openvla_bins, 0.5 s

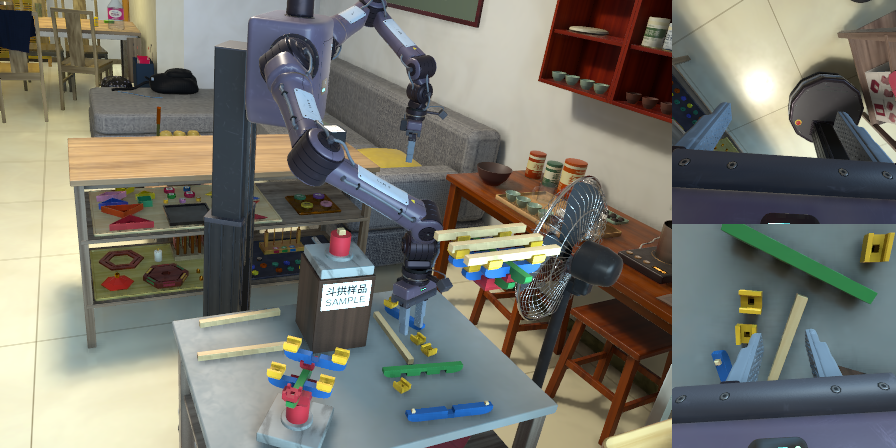R 180 242 1403, -4 93 35, -73 21 -65, 44. L 246 -236 1964, -10 91 41, -14 39 -91, 110. Base. Camera 854, 10 -91 -41

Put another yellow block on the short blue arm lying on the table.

95 161 56 107 145 116 103 128 128 127 128 128 128 255 128 128 128
